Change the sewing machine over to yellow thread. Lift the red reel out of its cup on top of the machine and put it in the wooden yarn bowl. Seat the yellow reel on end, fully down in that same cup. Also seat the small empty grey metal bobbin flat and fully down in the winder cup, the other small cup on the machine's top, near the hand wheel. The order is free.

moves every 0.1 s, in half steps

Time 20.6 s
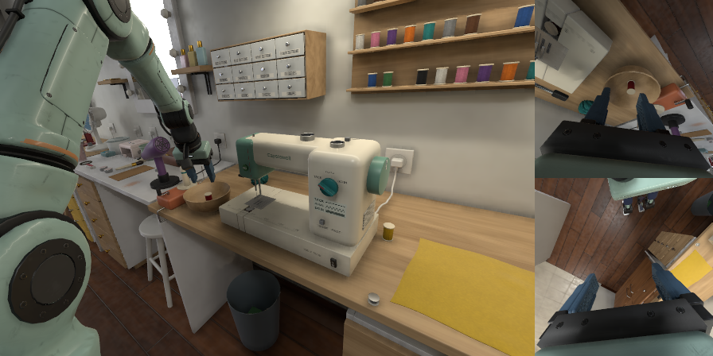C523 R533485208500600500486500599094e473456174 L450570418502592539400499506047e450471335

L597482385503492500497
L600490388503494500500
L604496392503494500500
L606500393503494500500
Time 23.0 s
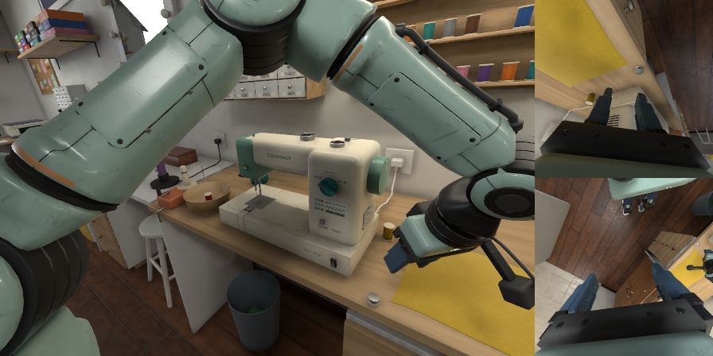C523 R533485208500600500485500599094e473456174 L557579329491587548402499483041e505488316

L596530578503494500500
L567528619503494500500
L543524640504494498500
L529522650504494498500
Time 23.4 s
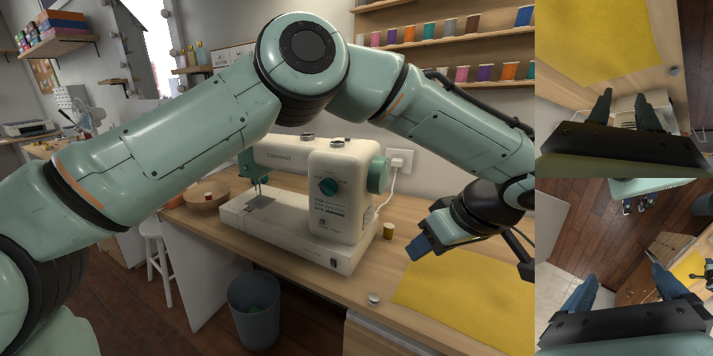C523 R533485208500600500486500599094e473456174 L573585343488586549402499478041e513502317

L522520649504494498500
L520518636504494498500
L516518619
L509520590504498498500
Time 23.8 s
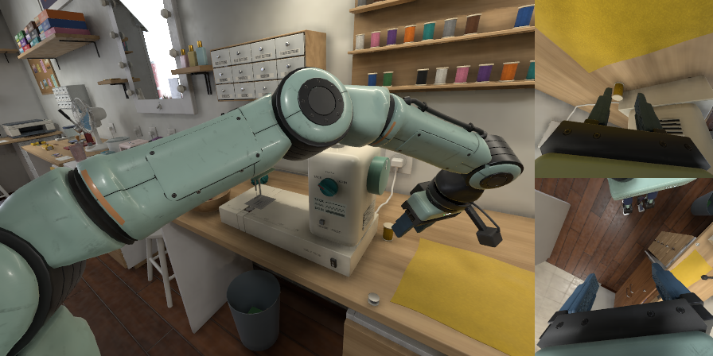C523 R533485208500600500486500599094e473456174 L576588362486586550403499475041e515514321

L503520564503498500500
L500514537
L500508518
hold
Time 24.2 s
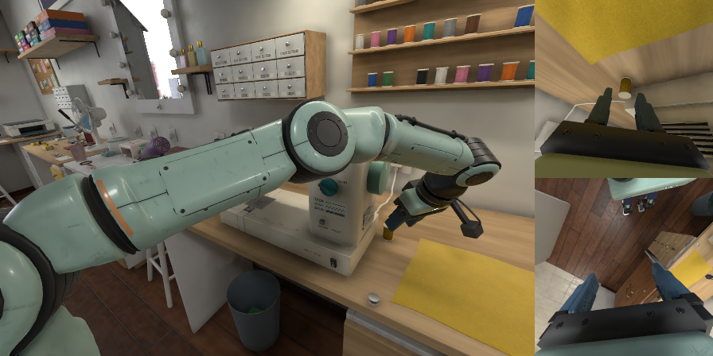C523 R533485208500600500485500599094e473456174 L577591372486585550404500473041e516522322

hold
hold
L495508509
L490518518
L489530525
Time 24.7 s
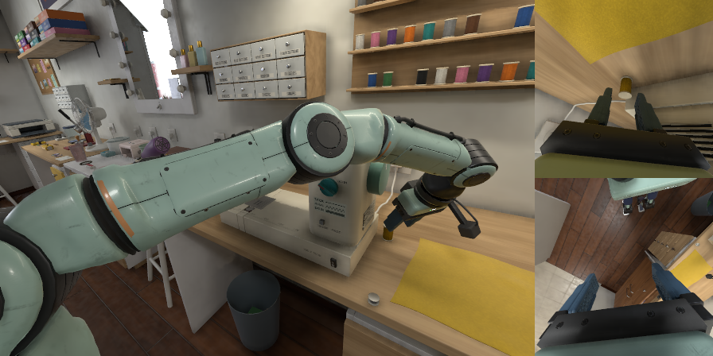C523 R533485208500600500485500599094e473456174 L577592374486585551404500473041e516522322

L489536528
L493536523500498500500
L493530518
L496520510
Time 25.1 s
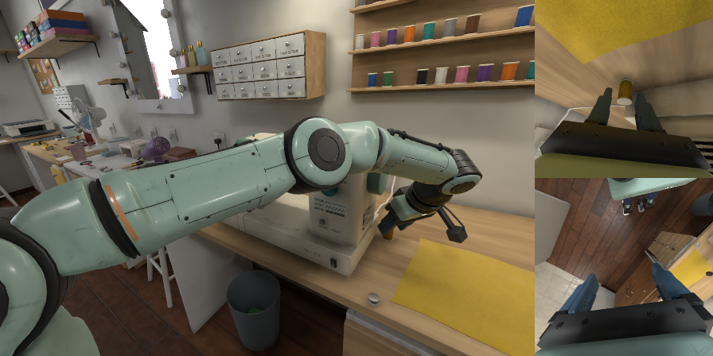C523 R533485208500600500486500599094e473456174 L575597377485585551404500473041e516527323

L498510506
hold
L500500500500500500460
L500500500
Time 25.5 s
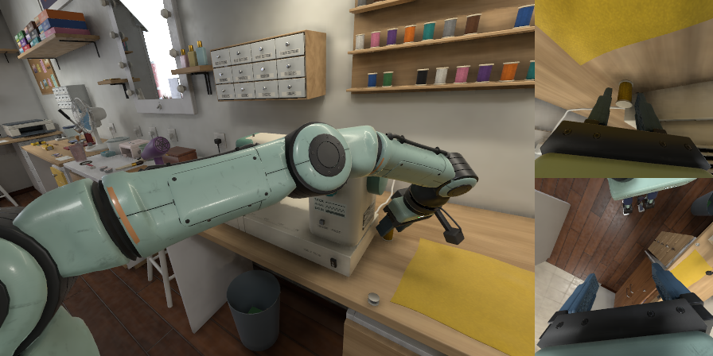C523 R533485208500600500485500599094e473456174 L575598378485585551404500473032e516528323

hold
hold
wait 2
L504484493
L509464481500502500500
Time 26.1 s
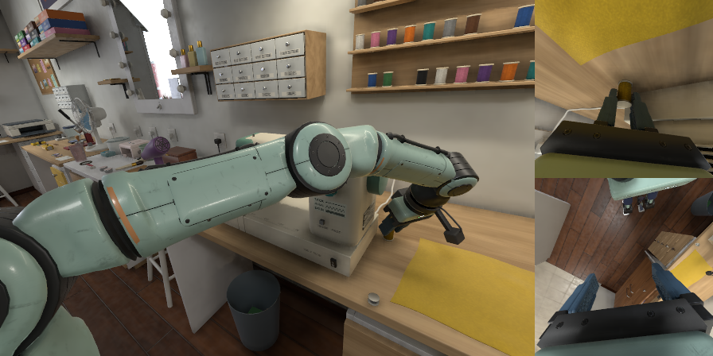C523 R533485208500600500486500599094e473456174 L575598378485585551404500473025e516528323

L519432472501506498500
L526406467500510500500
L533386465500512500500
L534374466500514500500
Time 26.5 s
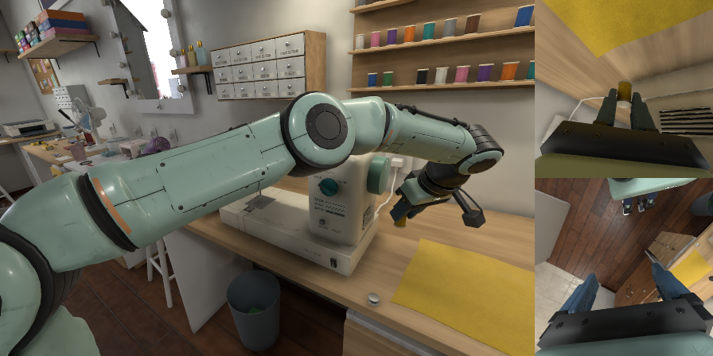C523 R533485208500600500485500599094e473456174 L578585373488585551403500477027e516519321

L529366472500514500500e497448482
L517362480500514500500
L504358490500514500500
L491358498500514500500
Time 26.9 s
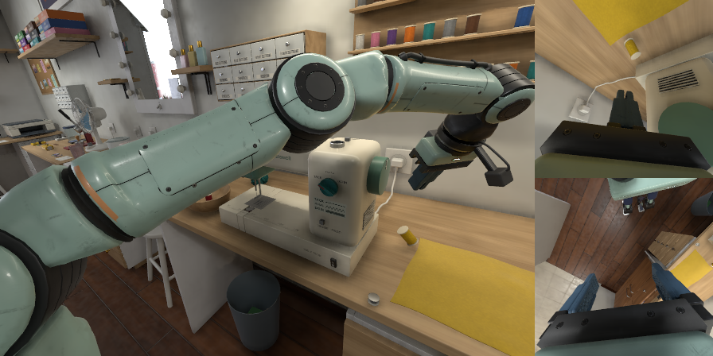C523 R533485208500600500485500599094e473456174 L582560370493585552401500486000e515509319

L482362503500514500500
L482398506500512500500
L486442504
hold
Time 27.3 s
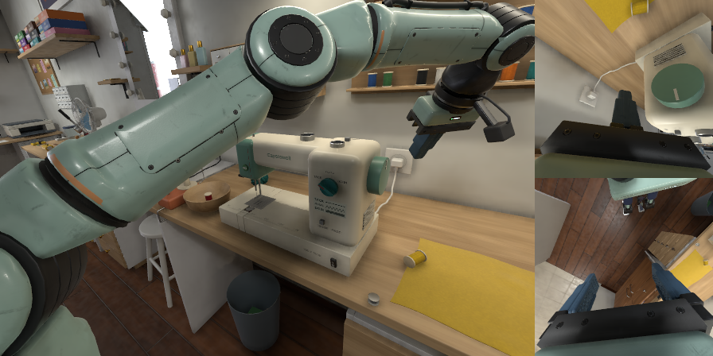C523 R533485208500600500486500599094e473456174 L579545370496585553400500492000e510499319

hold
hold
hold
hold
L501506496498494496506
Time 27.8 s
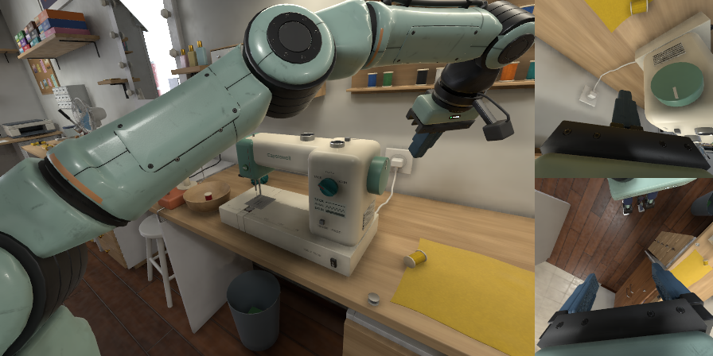C523 R533485208500600500485500599094e473456174 L579544370496585553400500492000e510498319

L505512491495488490509
L507522485490480484500
L509528481487472478506
L510536477485466474500
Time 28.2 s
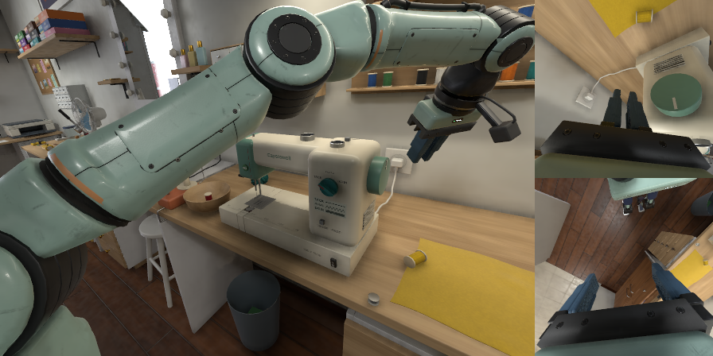C523 R533485208500600500486500599094e473456174 L580547368498587549402507483014e509498320

L509538474484464473507
L508540472482462472500
L507540474482462472506
L505540476482462472500
